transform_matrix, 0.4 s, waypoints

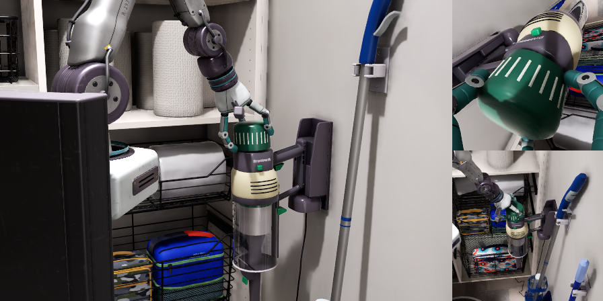R 339 -217 466, 40 -31 -86, 21 95 -25, 79, tips 0 -48 124, 40 23 123, -39 22 123. Camera -744 -443 658, 95 24 -20, 25 -97 1
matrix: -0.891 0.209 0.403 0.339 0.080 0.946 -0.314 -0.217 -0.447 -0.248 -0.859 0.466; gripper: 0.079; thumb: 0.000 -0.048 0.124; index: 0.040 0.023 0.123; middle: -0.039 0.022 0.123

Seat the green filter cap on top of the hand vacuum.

matrix: -0.890 0.209 0.406 0.340 0.078 0.945 -0.317 -0.217 -0.450 -0.251 -0.857 0.466; gripper: 0.065; thumb: -0.001 -0.044 0.124; index: 0.035 0.019 0.124; middle: -0.029 0.010 0.122
